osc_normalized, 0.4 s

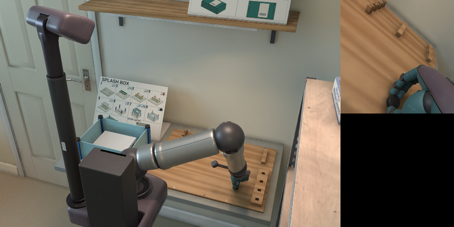R 461 -311 31, 0 0 -100, 100 -1 0, 19, tips 15 29 124, 24 62 125, 7 64 125, -10 41 57, -22 41 52. Base. Camera -816 -474 1202, 80 30 -53, 35 -94 -1

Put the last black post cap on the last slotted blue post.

[-0.053, 0.420, 0.169, 0.000, 0.000, 0.000, 0.91, 0.000, 0.000, 0.000, 0.000, 0.000, 0.000, 0.000, 0.000, 0.000, 0.002, 0.011, -0.003, 0.000, 0.000, 0.000, 0.000, 0.000, 0.000]
